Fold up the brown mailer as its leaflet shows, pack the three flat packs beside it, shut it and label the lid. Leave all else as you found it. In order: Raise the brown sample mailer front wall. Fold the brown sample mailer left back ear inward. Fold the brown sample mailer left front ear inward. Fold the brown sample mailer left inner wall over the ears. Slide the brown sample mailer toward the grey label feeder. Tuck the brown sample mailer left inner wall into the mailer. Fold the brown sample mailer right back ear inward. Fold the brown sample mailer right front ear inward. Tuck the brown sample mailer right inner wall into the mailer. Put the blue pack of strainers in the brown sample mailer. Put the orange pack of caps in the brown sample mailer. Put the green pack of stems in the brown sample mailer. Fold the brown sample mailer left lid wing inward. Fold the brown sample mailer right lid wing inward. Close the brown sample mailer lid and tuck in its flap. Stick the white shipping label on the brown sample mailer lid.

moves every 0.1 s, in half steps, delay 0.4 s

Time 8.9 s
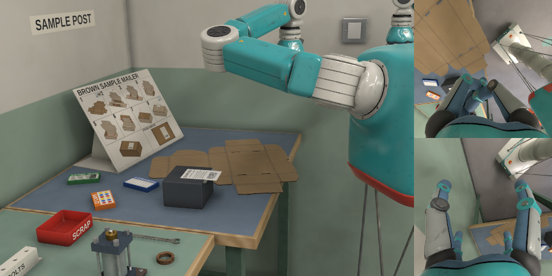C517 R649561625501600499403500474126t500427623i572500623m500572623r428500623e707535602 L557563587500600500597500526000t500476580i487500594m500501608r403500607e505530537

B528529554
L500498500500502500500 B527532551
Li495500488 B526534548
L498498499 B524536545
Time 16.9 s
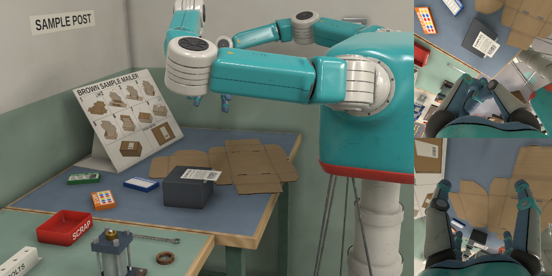C517 R501596658477595479572502431126t500427623i572500623m500572623r428500623e584530664 L489563546500600500547500588000t500475579i487500593m500501608r403500607e490530476

hold
R501496498
Li495500488
R501498498t500504500i496500500m500496500r504500500 L504500501500496500500i495500488
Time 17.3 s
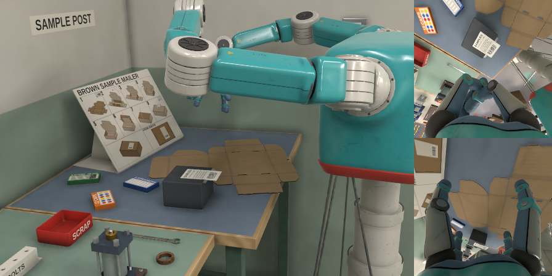C517 R501596658477595479572502431126t500427623i572500623m500572623r428500623e585530664 L489563546500600500547500588000t500475579i487500593m500501608r403500607e490530476

R503504499t500512500i488500500m500488500r512500500 L518514502499470502500e503484499
R503512499 L529530503495442504500e503484499
R503516499t500510499i489500499m500489499r511500499 L535536502494428505500e501494506
R501516498t500507499i490500499m500490499r510500499 L537540503494428505500
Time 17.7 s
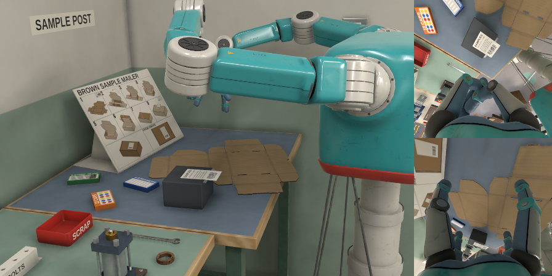C517 R501595657477595479572502431126t500427623i572500623m500572623r428500623e585529664 L489563546500600500547500588000t500475579i487500594m500501608r403500607e490530476

R501514498t500506500i489500500m500489500r511500500 L534540504497428505500
R501514498t500505500i488500500m500488500r512500500 L535540505497426505500
R501516498t500506500i494500500m500494500r506500500 L537538503495426504500
R502516501t500507500i495500500m500495500r505500500 L537538503494426505500
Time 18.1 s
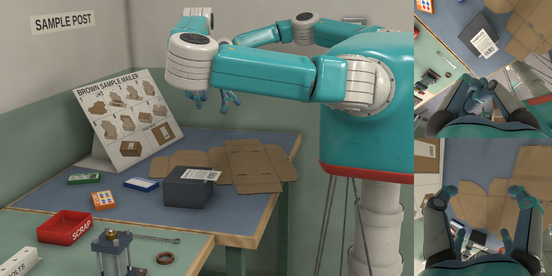C517 R501597657477595479572502431110t500438623i561500624m500561624r439500624e584531665 L493568546499600497520503598000t500475579i487500593m500501608r403500607e490528477

R502514501t500508500i497500500m500497500r503500500 L535538505494428505500
R503514499t500500501i492500500m500492500r508500500 L535538505497428505500
R501516498t500512500i475500496m500475496r525500496 L535538502497428505500
R501516498t500503500i499500500m500499500r501500500 L535538502495426504500
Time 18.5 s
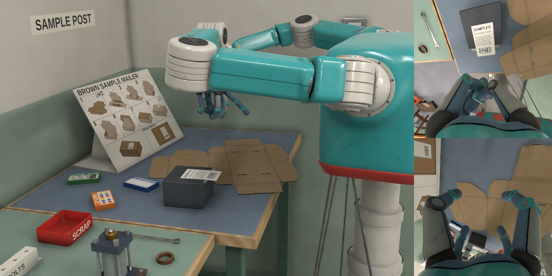C517 R501602657477595479572502431088t500446623i548500623m500548623r452500623e584533664 L501579547498600492460507591000t500475579i487500593m500501608r403500607e490530480

R501514498t500500499i503500500m500503500r497500500 L535540502494426505500
R503514499t500498499i512500501m500512501r488500501 L534540504494428505500
R503516499t500499500 L535540505495428504500
R501516498 L534540504497426505500
